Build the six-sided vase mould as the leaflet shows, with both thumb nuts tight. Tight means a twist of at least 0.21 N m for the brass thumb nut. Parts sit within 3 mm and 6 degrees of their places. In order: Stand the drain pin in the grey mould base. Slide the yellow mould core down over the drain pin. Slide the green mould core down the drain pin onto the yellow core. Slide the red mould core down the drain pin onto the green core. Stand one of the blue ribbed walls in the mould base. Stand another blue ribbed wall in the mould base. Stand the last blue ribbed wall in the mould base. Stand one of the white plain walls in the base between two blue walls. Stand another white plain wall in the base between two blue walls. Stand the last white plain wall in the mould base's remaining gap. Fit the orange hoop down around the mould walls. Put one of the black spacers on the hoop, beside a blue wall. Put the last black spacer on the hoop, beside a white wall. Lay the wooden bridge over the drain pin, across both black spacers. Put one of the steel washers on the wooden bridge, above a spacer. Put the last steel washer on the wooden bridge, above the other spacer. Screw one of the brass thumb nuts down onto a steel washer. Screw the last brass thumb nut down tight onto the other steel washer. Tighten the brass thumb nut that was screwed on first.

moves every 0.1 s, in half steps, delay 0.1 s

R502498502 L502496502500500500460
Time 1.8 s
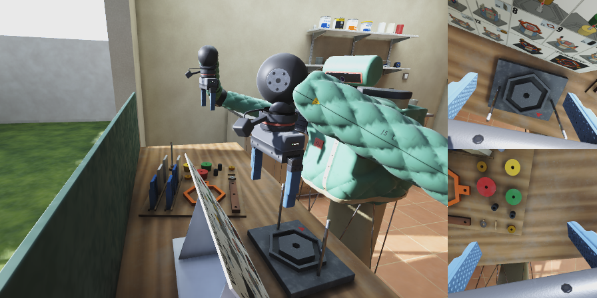C518 R481542526500600500462500592110e494542638 L524557361500600500462500592110e634555330

R498498514e505498507 L494496515500500500460e482494501
R493498535e519488531 L483494535500500500460e473478506
R490496562e537476557 L471492561e463462510
R485496585e555466578 L459490584e450442518
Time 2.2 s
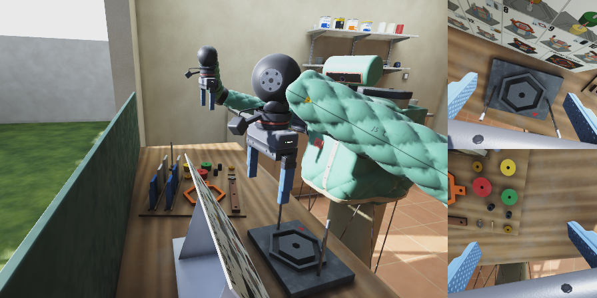C518 R480543533500600500462500592110e499539646 L520557367500600500462500592110e631550331

R483496598e566466585 L453490597e443426523
R482498602e561486575 L451490597500500502460e437438526
R480498602e551512565 L449492597500500502466e422462529
R479498597e541526554 L450494593e414480532
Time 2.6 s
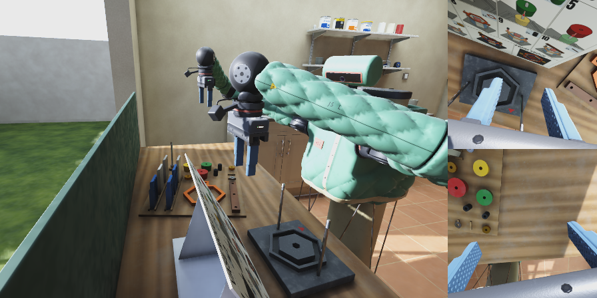C518 R476542554500600500461500592110e513536664 L510555388500600500461500592036e619537336

R479498598e543530552 L448496595e408484535
R482496600e542528550 L449494597e411486538
R483496600e541526544 L452496595e410490543
R483494600e545516543 L452500595e410492547
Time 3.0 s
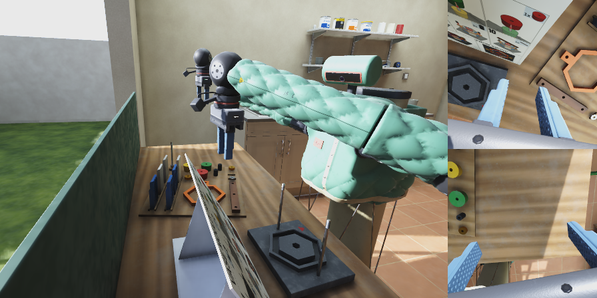C518 R471543577500600500462500592110e525542677 L498554410500600500462501592036e600532344

R485496594e547504539 L452506593e414494548
R486494587e546498535 L452512593e415496550
R487496571e537496527 L454516590e415500554
R492496552e525496516 L452516593e414502558
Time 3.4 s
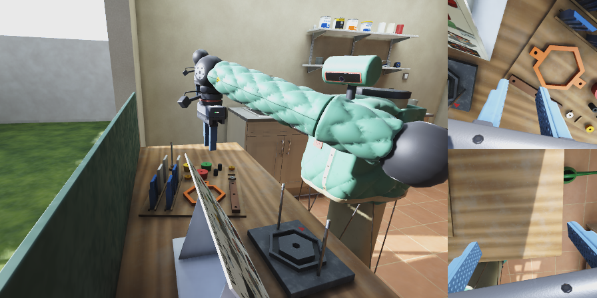C518 R467543596500600500462500592110e536543686 L487557431500600500462501592036e583530355

R496496529e509498507 L452514591e419502562
Re500496500 L452514593e416502568
L452516593e420504569
L452516593e423504573
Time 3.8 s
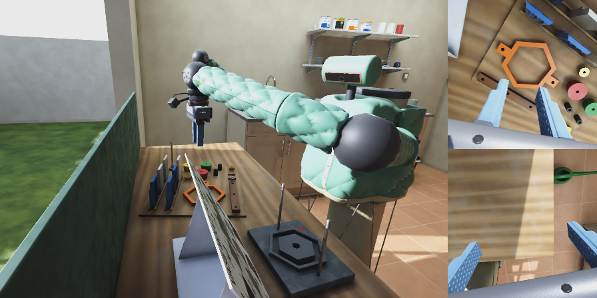C518 R466543600500600500462500592110e539543687 L475561452500600500462500592036e568530368

L452516595e421506579
L454514592e428506580
L454514590e428508584
L454514590e433510586
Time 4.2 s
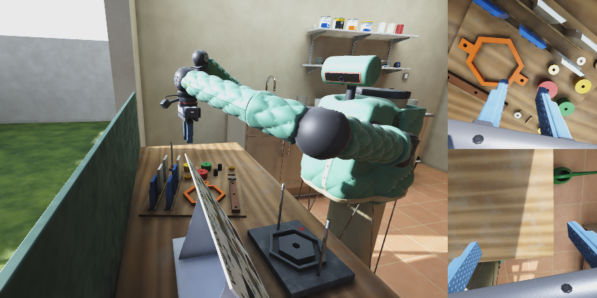C518 R466543600500600500462500592110e539543687 L464565473501600500462501592036e553530385

L452514593e436508591
L452514593
L452514595
L452514595
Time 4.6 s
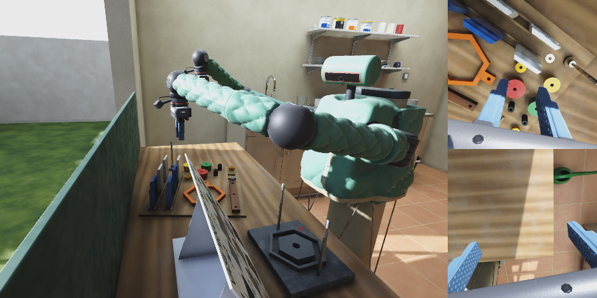C518 R466543600500600500462500592110e538543687 L453569494501600500462500592036e541531404

L455514588e450510605
L457514586e454510607
L465510570e462514593
L474506553e471514575
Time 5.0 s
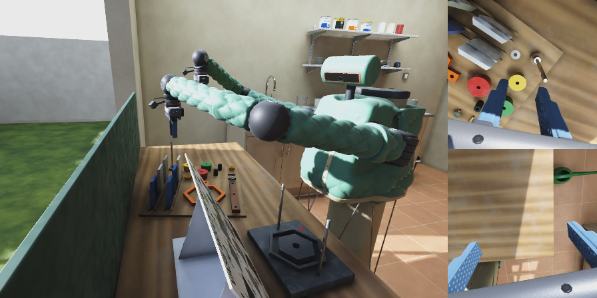C518 R466543600500600500462500592110e538543687 L443573513501600500462501592036e533532423

L486502529
R504496497 L497498509
hold
hold
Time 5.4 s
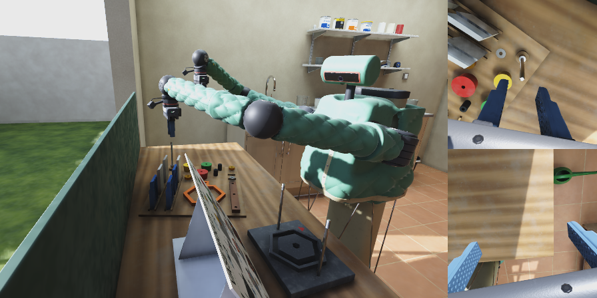C518 R466543600500600500462500592110e538542687 L441573516500600500462500592036e531532427

hold
hold
hold
R506494497 L506494497
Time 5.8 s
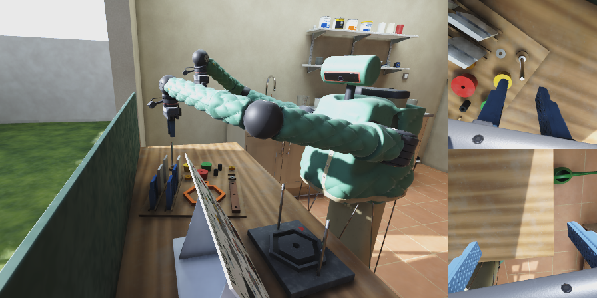C518 R466543600500600500462500592110e538543687 L441573517500600500462500592036e531532428

R506492497
hold
hold
hold
L502514500
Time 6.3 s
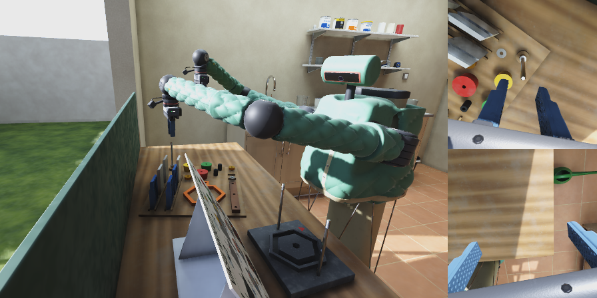C518 R467542600500600500462500592110e538542687 L441573516500600500462500592036e531532427

L500530500
L500538498
L502538498500500500500
L502540498
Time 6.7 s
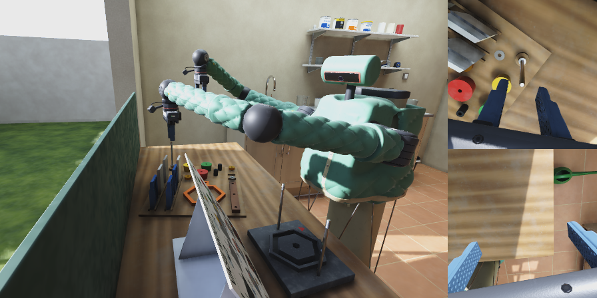C518 R466542600500600500462500592110e538542687 L441580516500600500462500592036e531537427

L504536499e492524513
R504496499 L504526499
L502514500
L502506500
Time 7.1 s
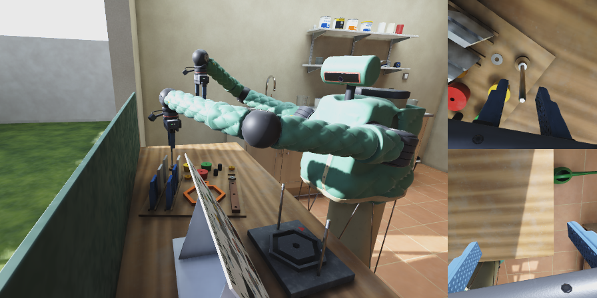C518 R467542600500600500462500592110e538543687 L441588516500600500462500592036e530540426

hold
L504496497500500500464
L504496497
hold
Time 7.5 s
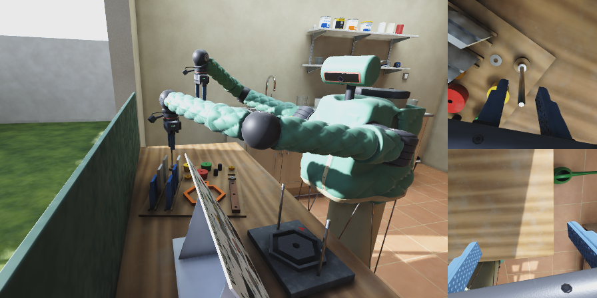C518 R467542600500600500462500592110e538543687 L441588516500600500462500592017e530540426

hold
hold
hold
L504494499
L504480499
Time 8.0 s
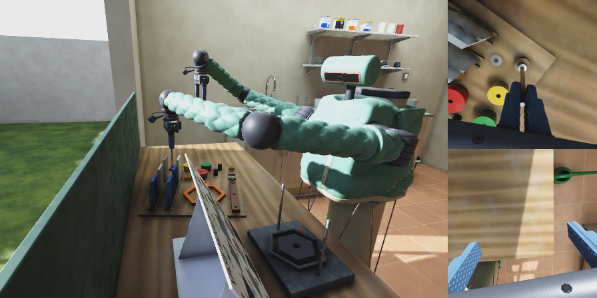C518 R467542600500600500462500592110e538543687 L441588516500600500462500592007e530540426

L502464500
L502456500
L504456499
L504472497
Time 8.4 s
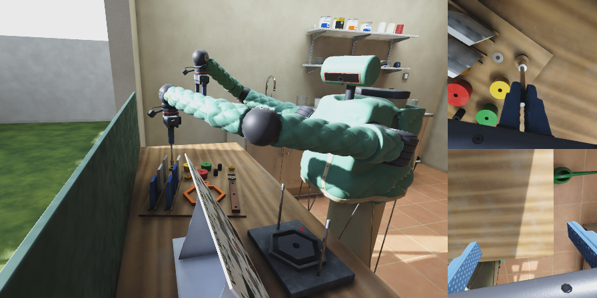C518 R467542600500600500462500592110e538543687 L441580516500600500462500592007e531537427

hold
hold
hold
L512480488
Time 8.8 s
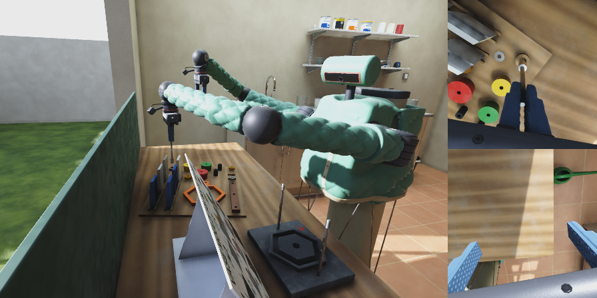C518 R466542600500600500462500592110e538543687 L441579516501600500462501592007e531536427

L525458476e506484489
L534436460e516470473
L541424453
L546424446
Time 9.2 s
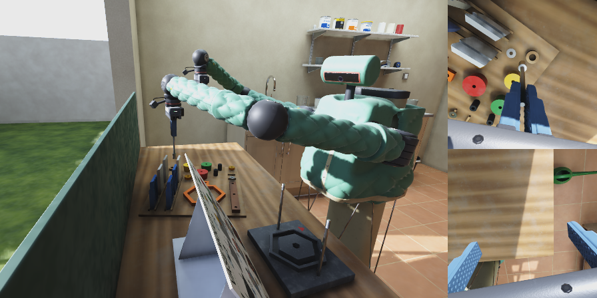C518 R467542600500600500462500592110e538543687 L447568509500600500462500592007e535529418

L546430444
L539454451
L534478460e514496471
L529492467e512500476
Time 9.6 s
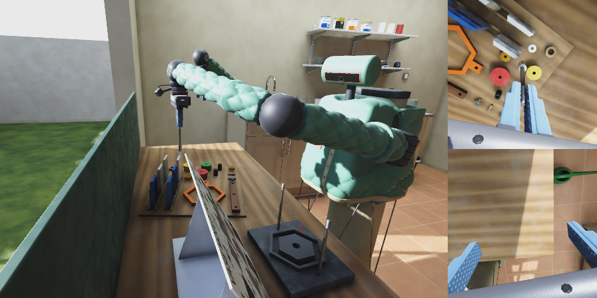C518 R467542600500600500462500592110e538543687 L456558497500600500462500592007e541525407

L529496465e512504474
L541500453e520510458
L556502434e531514438
L566506421e541520425
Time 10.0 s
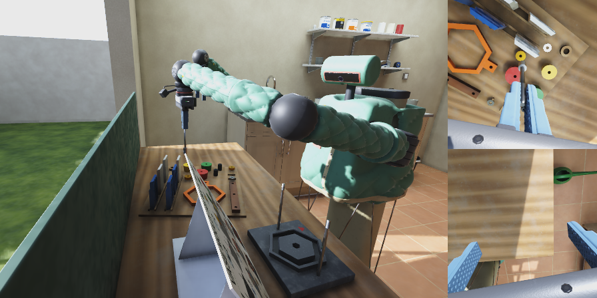C518 R467542600500600500462500592110e538543687 L465559485500600500462500592007e548525395

L570510416e547518424
L570510418
L568510420
L568510418
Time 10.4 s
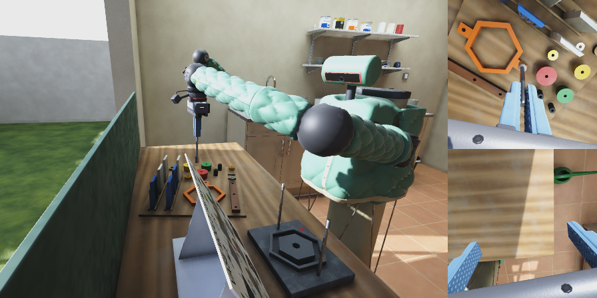C518 R467542600500600500462500592110e539543687 L480562467500600500462500592007e561529376

L569512414e564518429
L569510414
L570508416
L570510418
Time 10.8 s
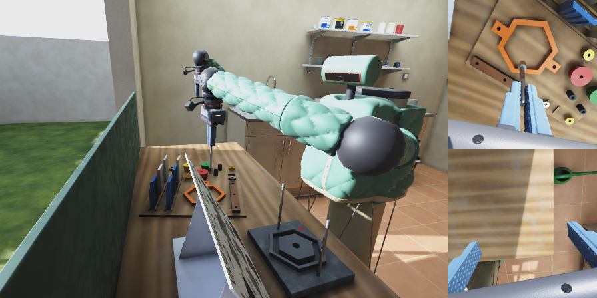C518 R467542600500600500462500592110e539543687 L493564451500600500462500592007e577532359

L568510416
L568510418e575520448
L568512418e581518449
L570510416e584520452
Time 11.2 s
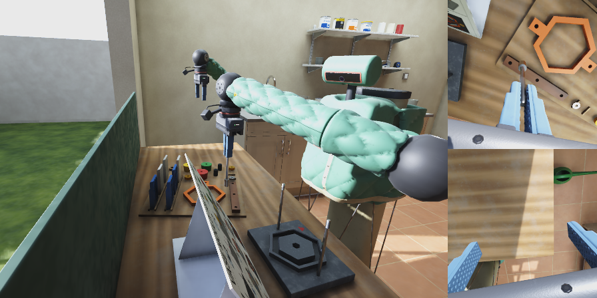C518 R467542600500600500462500592110e539543687 L507568433500600500462500592007e596536346

L571510414
L570510416
L568512416
L568512416
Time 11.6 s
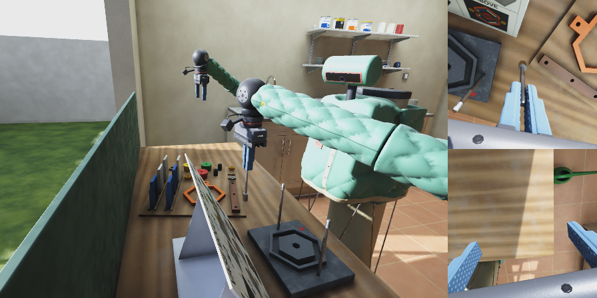C518 R467542600500600500462500592110e539543687 L524571412500600500462500592007e617542336

L570510416e597522470
L568510418e596516477
L568510420
L566510421
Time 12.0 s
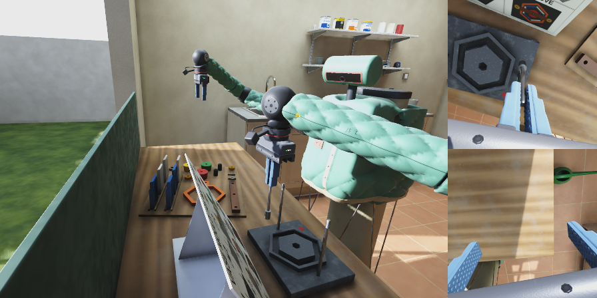C518 R467542600500600500462500592110e539543687 L536573396500600500462500592007e640547330

L561510425
L549506442
L534504460
L515500481
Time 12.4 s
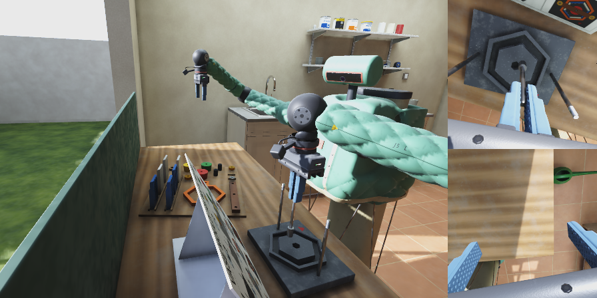C518 R467542600500600500462500592110e539543687 L547576383500600500462500592007e656551328

L505498493
hold
hold
L511506504
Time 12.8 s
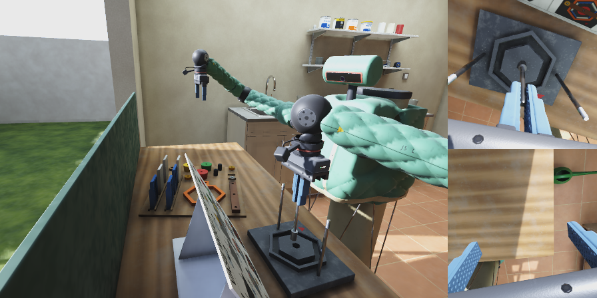C518 R467542600500600500462500592110e538543687 L547576382500600500462500592007e657551328

L517516507
L517520505
L513518504502500500500
L508514501
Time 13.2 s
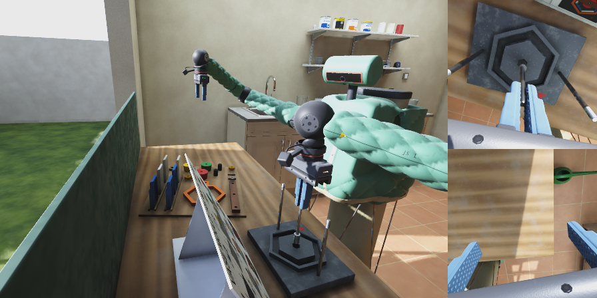C518 R467542600500600500462500592110e539543687 L550580383501600500462500592007e660553328

L504512499
L502510500
L504510499
L504512499e496498501
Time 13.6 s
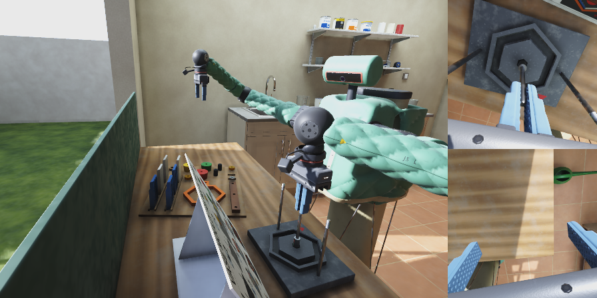C518 R467542600500600500462500592110e539543687 L550583383501600500462500592007e660554328

L502512500
L502506502
hold
hold
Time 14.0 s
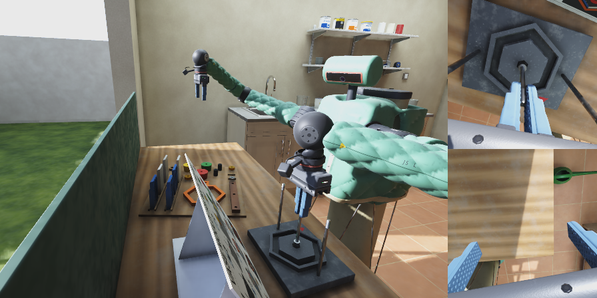C518 R467542600500600500462500592110e538543687 L550585384501600500462500592007e661553328

hold
L502500500500500500521
hold
hold
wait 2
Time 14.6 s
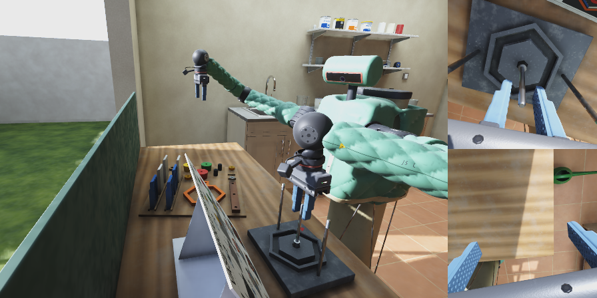C518 R467542600500600500462500592110e538543687 L550585384501600500462500592028e661554328

hold
L504484499
L504464499
L499446504
L493434509
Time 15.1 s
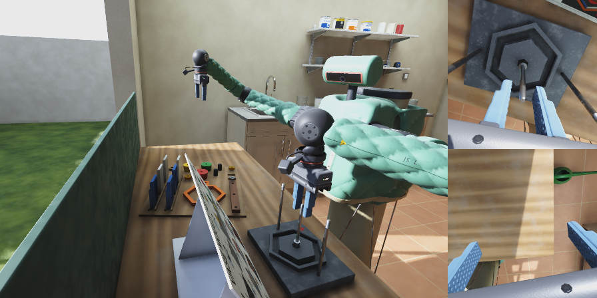C518 R467542600500600500462500592110e539543687 L550580384501600500462500592028e659552328

L484442527502504498534
L467464550501508496500
L454484570501510494500e402472509
L448492579503512493500
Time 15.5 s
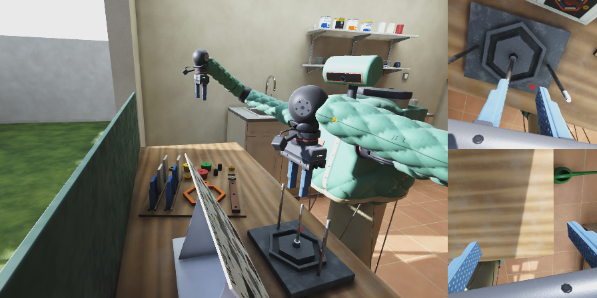C518 R467542600500600500462500592110e538543687 L544571392503600501465500594058e645547329

L445492586503514493500
L445496586503514493500
L445500586503514493500
L443504586503514493500e382486537
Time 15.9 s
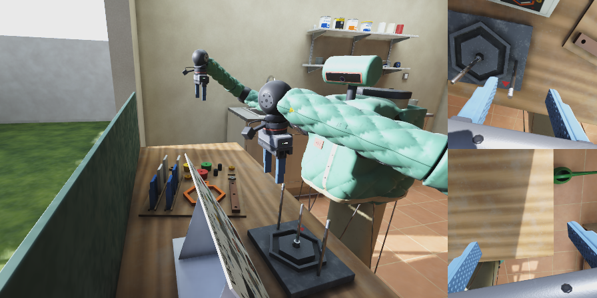C518 R466542600500600500462500592110e538543687 L532570410509600502475500597062e621543334

L443508586503514491500e387486540
L446508583503514493500
L446512583501514494500e397478551
L444512584501512494500e400462558
